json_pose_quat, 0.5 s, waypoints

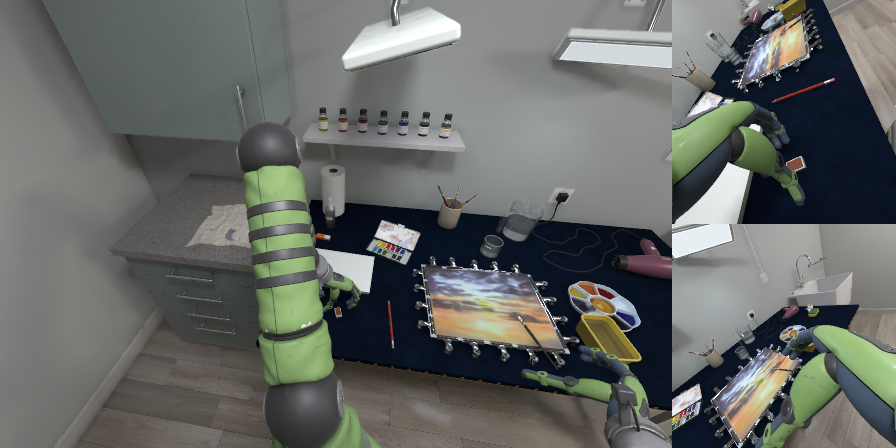R 510 58 297, 24 73 -64, 96 -29 3, 118, tips 15 -28 141, 23 110 144, 6 110 144. L 310 537 44, -9 2 -100, -95 29 9, 68, tips 15 2 145, 23 -81 144, 6 -81 144. Camera 17 74 852, 41 65 -64, 85 -53 0
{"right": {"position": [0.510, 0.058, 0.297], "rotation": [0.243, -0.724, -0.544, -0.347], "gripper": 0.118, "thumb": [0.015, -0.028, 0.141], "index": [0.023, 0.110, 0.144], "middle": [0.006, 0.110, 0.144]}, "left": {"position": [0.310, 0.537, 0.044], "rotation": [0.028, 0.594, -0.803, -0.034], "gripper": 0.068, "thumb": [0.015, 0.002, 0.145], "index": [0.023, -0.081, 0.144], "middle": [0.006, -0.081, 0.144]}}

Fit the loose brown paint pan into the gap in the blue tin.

{"left": {"position": [0.315, 0.537, 0.026], "rotation": [0.028, 0.593, -0.804, -0.033], "gripper": 0.038, "thumb": [0.015, -0.013, 0.146], "index": [0.023, -0.066, 0.144], "middle": [0.006, -0.066, 0.144]}}
